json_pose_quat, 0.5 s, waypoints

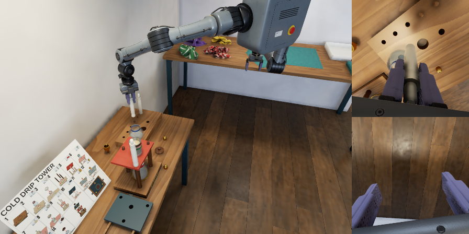R 329 -379 910, 0 1 -100, 58 82 0, 94. L 337 667 993, 0 0 -100, -11 -99 0, 22. Base. Camera -756 1049 1763, 66 -42 -62, -54 -84 -1
{"right": {"position": [0.329, -0.379, 0.910], "rotation": [0.001, -0.302, -0.953, -0.003], "gripper": 0.094}, "left": {"position": [0.337, 0.667, 0.993], "rotation": [0.002, -0.999, 0.053, 0.000], "gripper": 0.022}, "base": [0.000, 0.000, 0.000]}

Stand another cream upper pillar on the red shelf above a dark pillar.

{"right": {"position": [0.329, -0.380, 0.910], "rotation": [0.001, -0.302, -0.953, -0.002]}, "left": {"position": [0.185, 0.767, 1.066], "rotation": [0.001, -0.999, 0.053, 0.002], "gripper": 0.011}}
